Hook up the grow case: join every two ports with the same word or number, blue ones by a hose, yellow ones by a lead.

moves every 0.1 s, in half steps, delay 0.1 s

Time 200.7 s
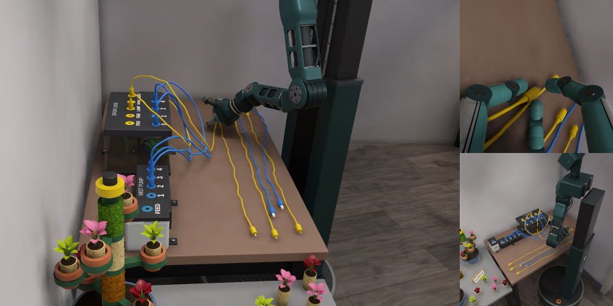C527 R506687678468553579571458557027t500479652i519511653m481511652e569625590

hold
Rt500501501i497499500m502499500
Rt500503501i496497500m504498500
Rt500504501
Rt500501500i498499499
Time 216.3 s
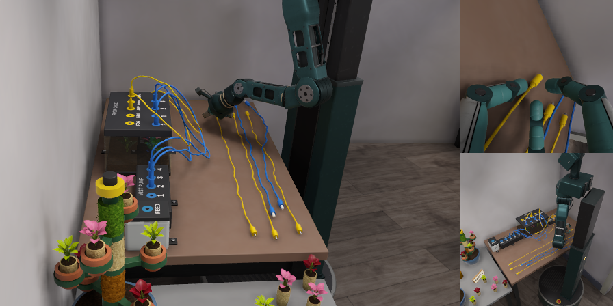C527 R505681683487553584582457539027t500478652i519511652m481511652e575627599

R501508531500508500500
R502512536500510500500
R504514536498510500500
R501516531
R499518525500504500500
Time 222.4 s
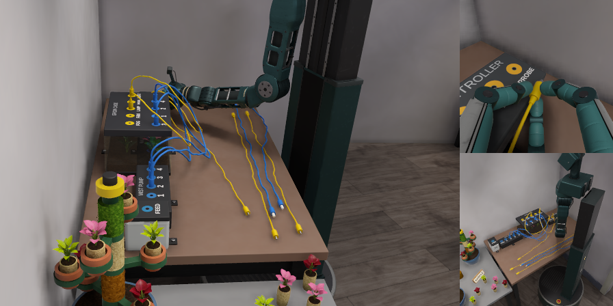C527 R456676698454536581588529538011t500486652i512507651m488507651e548634623

R515466501t500518489i478487483m521488485
R512460499500498498500t500518490i478487484m521488486
R508456500500496498500
R503454497498496498500
R501450494495494497500
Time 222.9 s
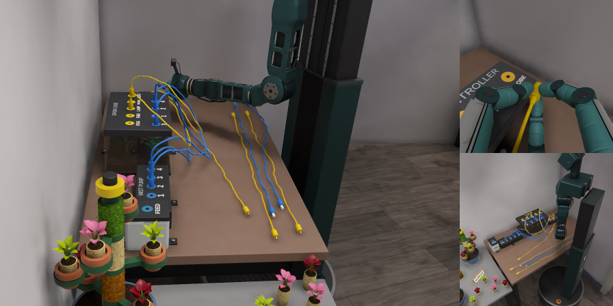C527 R459667698453537580588528539008t500487651i511506650m489506650e552634619

R495440489493488495500
R492430481490484492500
R482418465485480489500
R476412450481476488500
R473416436478472486500t500519489i476486482m523488485
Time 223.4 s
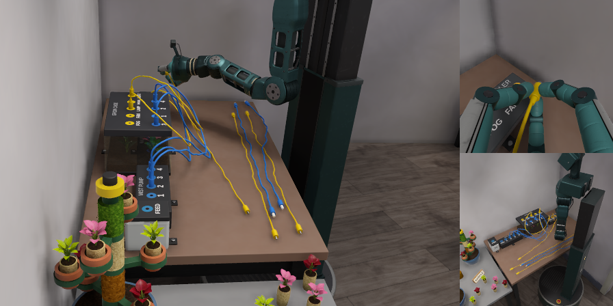C527 R457651693446545571584527547008t500487651i510506650m489506650e554634618

R471424425476472485500t500522487i473485479m526486482
R470432412474472485500t500524485i470483475m529485478
R471442406472474486500t500525483i469483473m530484476
R473454399472474486500m530484477
R474462395472474484500t500525484m530485477
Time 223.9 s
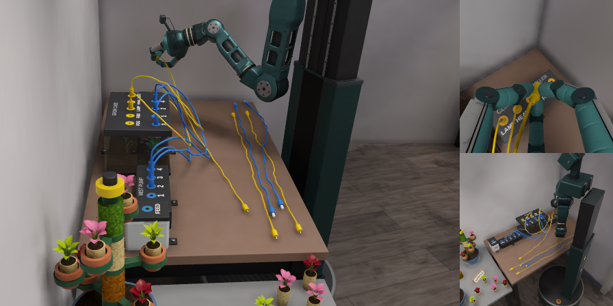C527 R450632672439565546575528561008t500487651i510506650m490506650e545634624

R475472391472476484500m530485477
R477478388472478484500m530485477
R479484388472480484500m530485477
R481490387471480482500m530485477
R485498387473482479500m530485477
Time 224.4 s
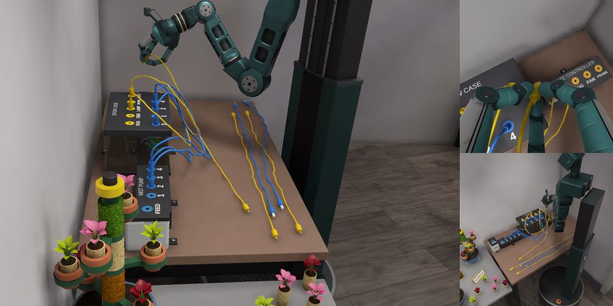C527 R445626643444581516566533567007t500488651i510506650m490506650e532632628

R487502386473484479500m530485477
R489508388472486477500t500525483i471483475m530483475
R490514390473488473500
R492520391477488470500
R493524395478488468500
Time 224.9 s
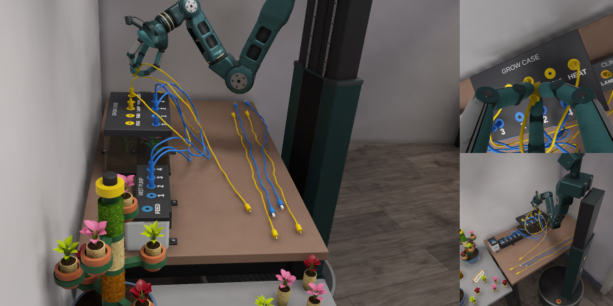C527 R442627613461592489564535568007t500488651i510506650m490506650e521629625

R495528405480490466500t500523486i473484478m528484478
R495530415482492465500t500524485i472484477m529483477
R496534425488490464500t500525484i470483475m530483475
R496536435492490465500
R499538449495492470500
